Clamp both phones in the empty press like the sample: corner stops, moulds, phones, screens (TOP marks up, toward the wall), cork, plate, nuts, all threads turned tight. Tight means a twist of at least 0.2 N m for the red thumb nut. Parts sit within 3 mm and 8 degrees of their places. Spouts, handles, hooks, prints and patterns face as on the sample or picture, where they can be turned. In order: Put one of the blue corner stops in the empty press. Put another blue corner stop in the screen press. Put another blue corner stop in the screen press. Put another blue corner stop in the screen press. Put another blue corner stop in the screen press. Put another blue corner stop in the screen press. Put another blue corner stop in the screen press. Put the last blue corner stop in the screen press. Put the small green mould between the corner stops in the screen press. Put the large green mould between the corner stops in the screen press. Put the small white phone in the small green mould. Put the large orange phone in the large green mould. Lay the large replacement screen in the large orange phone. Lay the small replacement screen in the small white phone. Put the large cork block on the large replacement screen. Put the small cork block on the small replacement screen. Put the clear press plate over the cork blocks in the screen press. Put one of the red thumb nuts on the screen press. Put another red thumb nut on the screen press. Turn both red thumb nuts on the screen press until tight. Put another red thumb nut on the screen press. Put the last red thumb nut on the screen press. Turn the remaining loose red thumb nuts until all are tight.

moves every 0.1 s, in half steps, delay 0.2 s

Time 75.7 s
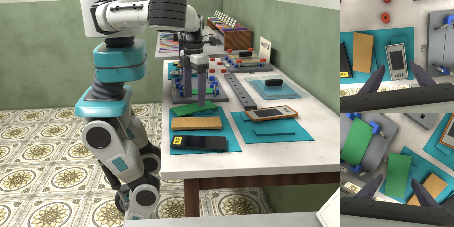C524 R521604504500600500537500407093e501519433 L517601623500600500507500400080e482516688

R500526500e504502500
R500518500
R500510500
hold
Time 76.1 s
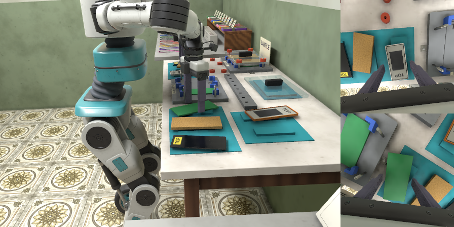C524 R521609504500600500537500407093e502520434 L517601623500600500507500400080e482516688

hold
R500500500500500500480
hold
hold
hold
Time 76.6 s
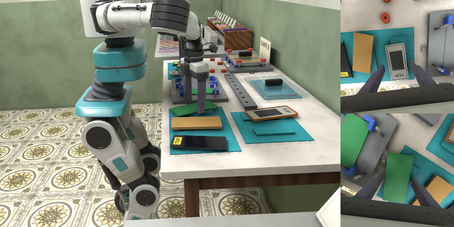C524 R521609504500600500537500407076e502520434 L517601623500600500507500400080e482516688

R500498500
R500488500
R500472502500500500496
R501446510
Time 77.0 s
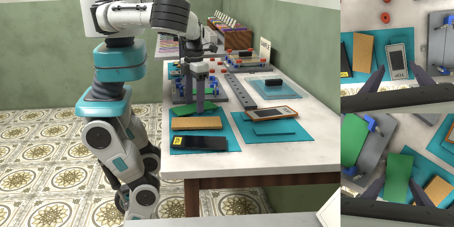C524 R521607504500600500537500407076e502520434 L517601623500600500508500400080e482516688

R502424520500504500500
R505422545500508500500
R508432569500510500500
R510454586500512500500e562462572
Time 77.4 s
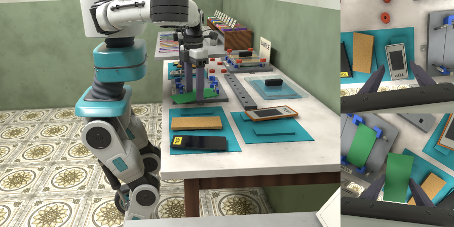C524 R521594509500600500534500406076e504514437 L517601623500600500508500400080e482516688

R509476592500514500500e563470582
R509492596502516500500e559484592
R511498596502516500500e552492589
R511500596502514500500e544492590
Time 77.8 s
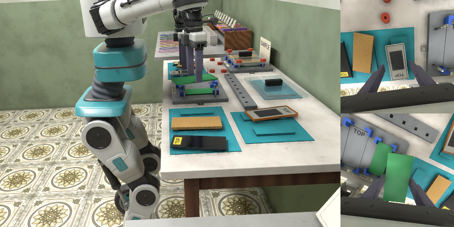C524 R524587528500600499524499403076e518507455 L517601623500600500507500400080e482516688

R511500596502514500500e537498591
R511500596502514498500e529498590
R509504594500514498500
R509514594500514500500
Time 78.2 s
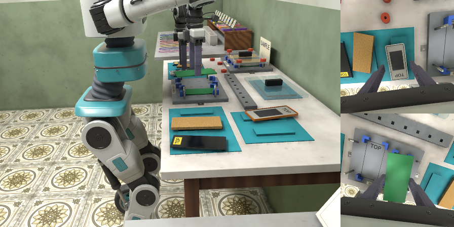C524 R526587549500600500513500401076e527506476 L517601623500600500507500400080e483516688

R509528592502514500500
R509544576502512498500
R505554555502510498500
R504546531
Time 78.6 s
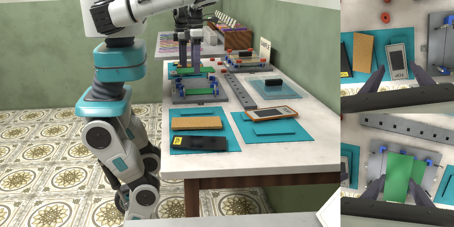C524 R528593568499600499503499400076e530510495 L517601623500600500507500400080e482516688

R503530512
R502514502
R500504500
hold
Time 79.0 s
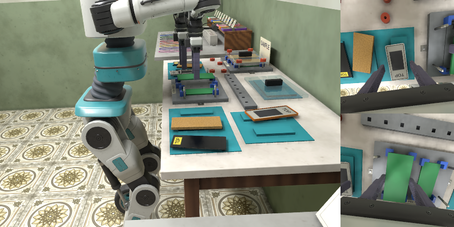C524 R529600573500600500500500400076e530514500 L517601623500600500507500400080e482516688

hold
R500506498500502500500 L500508500500498500500
R502516498 L500516498
R502524500 L498524498500498500500e506518499
R500528500 L500530500
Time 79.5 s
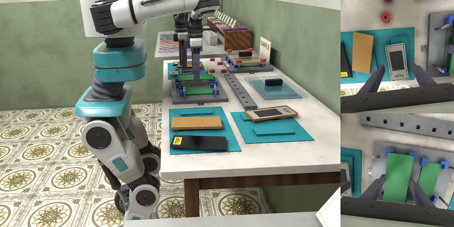C524 R529603573500600500499500400076e530515500 L517604623500600500508500400080e483516687

R500526500 L500528502
R500518500 L500520500
R500510500
L500502500
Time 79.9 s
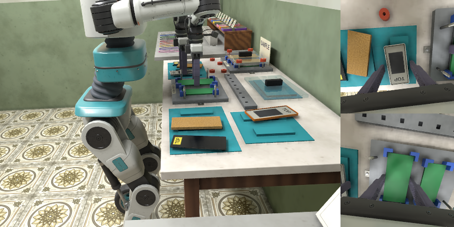C524 R529607573500600500499500400076e531518501 L517609623500600500509500400080e484519687

hold
hold
R500500500500500500513 L500500500500500500481
hold
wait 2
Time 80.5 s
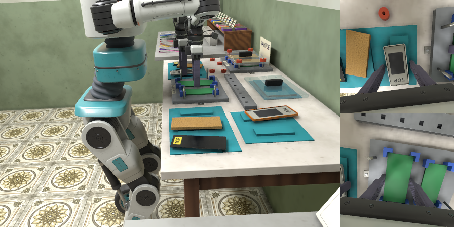C524 R529608573500600500499500400080e531518501 L517609623500600500509500400080e484519687

hold
L500500500500500500495
R500492500 L500492500
R500478500 L500478500
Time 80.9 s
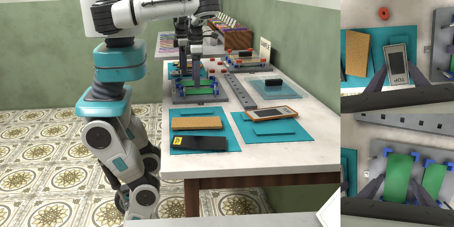C524 R529608573500600500499500400089e531518501 L517609623500600500509500400064e484519687

R505456493500500500504 L501454492500512500500
R510430481 L503428478500530500500
R523422460500498500500 L507418461500552500500
R536432436500496500500 L511426445500576500500e552454468
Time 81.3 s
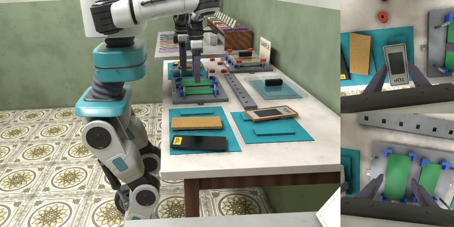C524 R530596570500600500500500400093e530513498 L517597620500600500493500400064e484517687

R546454417500496500500 L512448433500592500500e566450456
R553480408500496500500 L513474429500596500500
R554494406498494502500 L513492427500594500500
R554500406498494502500 L513498425500594502500
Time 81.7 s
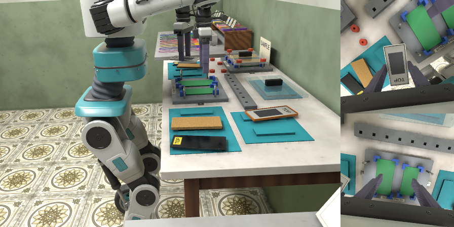C524 R539588554500600501502501400093e528508480 L520588608500600500439501421064e498507678

R555502408498494500500 L513500425500596500500
R555502408 L513500423498596500500e561492431
R555500412500496500500 L514500421498596500500e555490430
R555500414500494500500 L512500419498596500500e551496426
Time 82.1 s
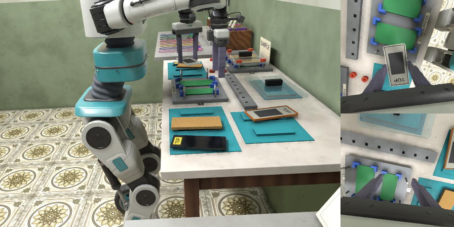C524 R551588534500600500507500400093e524510465 L522588591500600501402500481064e513505663

R554500416498494500500 L512500417500596500500
R554500418498494500500 L512498415500596500500
R554500418 L513500413498596500500
R554500420500496498500 L513502411498596500500
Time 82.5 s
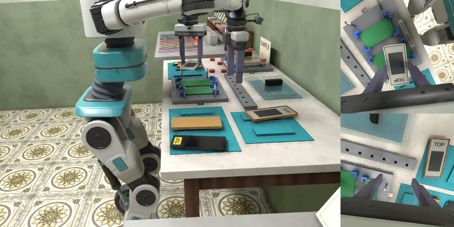C524 R563588515499600500511500401093e519512455 L525588573500600501414499552064e524505646

R554506422500494498500e490504483 L513512411500596500500e528514415
R555516424500494500500 L513530411500594500500e525524412
R555532426498494500500 L511546423498582500500e519536426
R553554430 L509556445498560500500e512540447
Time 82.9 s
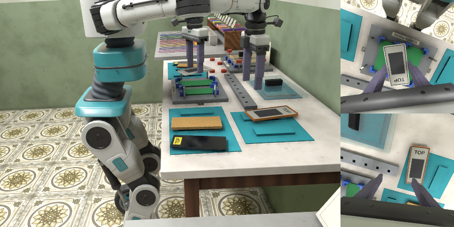C524 R575589498499600501515501401093e517514451 L527591553500600501470499595064e530509626

R543556443500496498500 L506548468498536498500e506528466
R529542461 L502526486
R517522480498498498500 L500510498
R507508493
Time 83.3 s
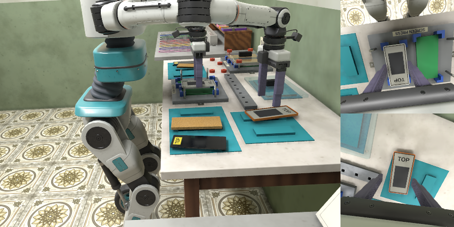C524 R584600484499600500518501402093e518520451 L528600544501600500500500600064e532515618

hold
hold
hold
R500508500500502500500 L500504500500500502500
R500518498 L500510500
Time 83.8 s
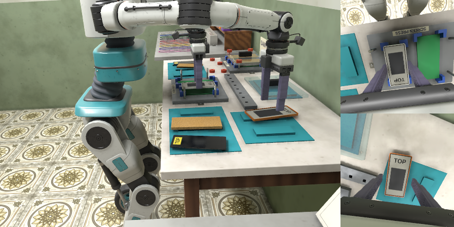C524 R585601484500600500518500402093e518520452 L528601545501600500500500600064e532516618

R500526498 L500518500
R500530500 L498520500
R500528500 L498518500
R500520500 L500514500
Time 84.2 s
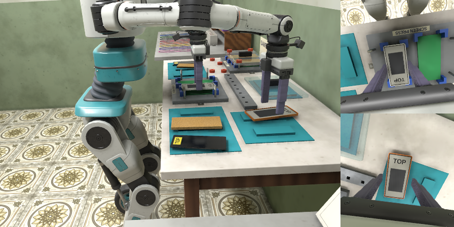C524 R585606484500600499518500402093e518523452 L528604545500600500500500600064e532518617

R498512500 L500508500
hold
hold
hold
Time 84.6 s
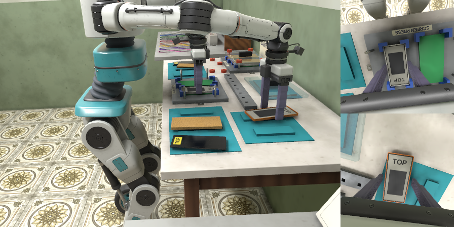C524 R584609484500600500518500402093e519524452 L528606545500600500499500600064e532519617

R500498500500500500480 L500500500500500500512
hold
hold
hold
R500498500 L500498500
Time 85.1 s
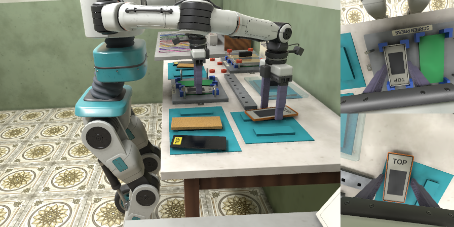C524 R584609483500600500518500402076e519524452 L528606545500600500500500600076e532519617

R500488500 L500486500
R500470502500500500495 L500470502
R492442513 L499446510500494500500
R483422526500502500500 L499428524500484500500
